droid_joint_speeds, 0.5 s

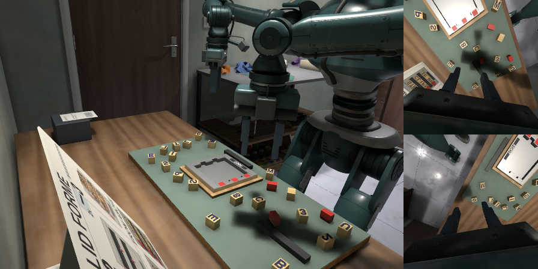R joints 113 61 -110 126 -82 83 -72, 360 -233 211, 0 0 -100, 70 71 0, 50. L joints 99 33 -102 89 -83 83 -78, 506 151 185, 0 0 -100, -74 68 0, 47. Torso joints 438. Base. Camera 868 521 423, -48 -79 -39, -86 51 4

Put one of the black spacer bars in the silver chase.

[-0.39, -0.08, -0.23, -0.14, -0.45, -0.38, 1.32, 0.82, -0.23, 0.26, -0.24, -0.02, -0.18, -0.36, 1.14, 0.78, 0.000, 0.000, 0.000, 0.000]
